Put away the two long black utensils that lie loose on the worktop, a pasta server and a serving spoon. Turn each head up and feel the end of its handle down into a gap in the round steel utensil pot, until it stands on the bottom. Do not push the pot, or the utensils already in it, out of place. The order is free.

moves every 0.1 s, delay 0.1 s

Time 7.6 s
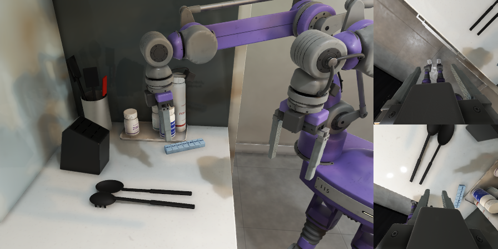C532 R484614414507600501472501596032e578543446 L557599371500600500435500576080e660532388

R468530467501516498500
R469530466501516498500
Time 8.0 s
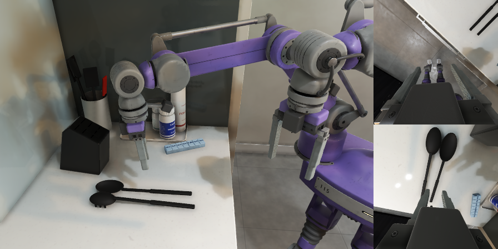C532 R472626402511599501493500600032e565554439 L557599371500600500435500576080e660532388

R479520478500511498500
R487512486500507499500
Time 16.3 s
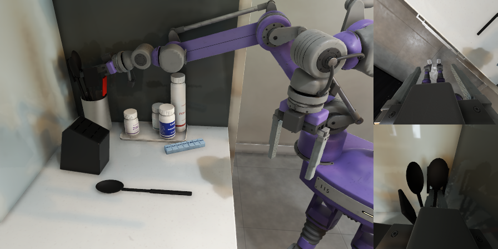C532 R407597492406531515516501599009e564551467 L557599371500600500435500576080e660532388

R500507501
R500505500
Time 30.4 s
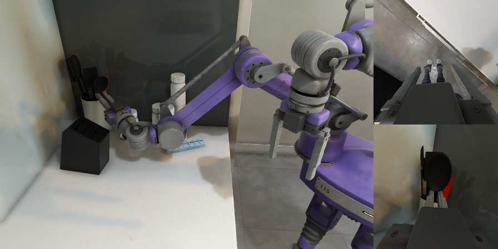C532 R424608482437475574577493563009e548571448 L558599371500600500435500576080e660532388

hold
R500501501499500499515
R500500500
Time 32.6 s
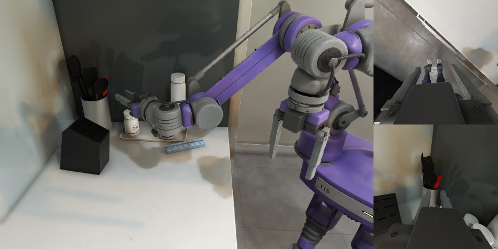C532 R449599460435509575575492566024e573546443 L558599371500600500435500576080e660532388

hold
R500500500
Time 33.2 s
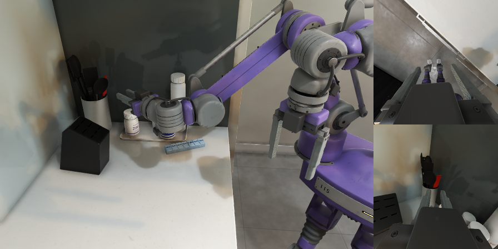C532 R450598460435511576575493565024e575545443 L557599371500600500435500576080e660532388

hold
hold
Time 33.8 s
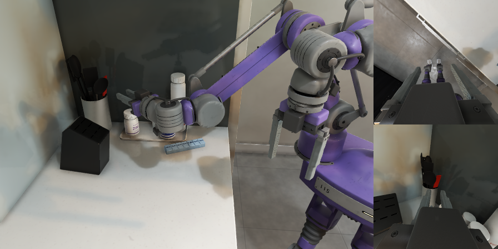C532 R450598460435511576575493565024e575545443 L557599371500600500435500576080e660532388

done
